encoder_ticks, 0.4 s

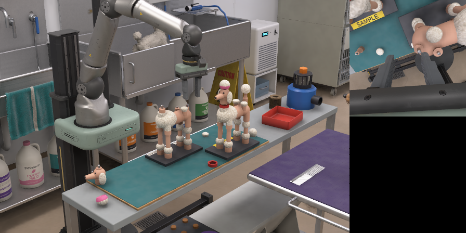R joints -12 17 -1 91 0 72 28, 530 99 226, 0 0 -100, -29 -96 0, 41. Torso joints 484. Base. Camera 1759 -1241 867, -65 66 -37, 72 70 -1
1908,2241,2037,3088,2048,2863,2369,41,484,0,0,2048

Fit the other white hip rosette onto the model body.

1829,2262,2086,3125,2036,2803,2408,44,484,0,0,2048
